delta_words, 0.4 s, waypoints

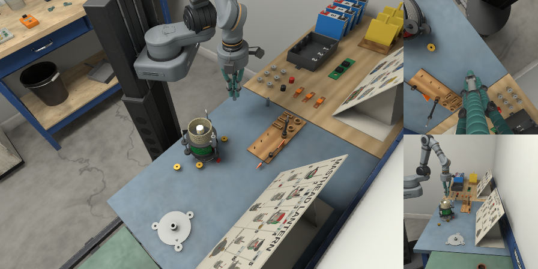R 40 696 733, 1 100 0, -72 1 70, 12. Base. Camera 1667, -9 78 61, 99 12 0

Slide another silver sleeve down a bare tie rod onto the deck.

R left 80 up 88 near 92 tipleft 1 close 12 B500500500
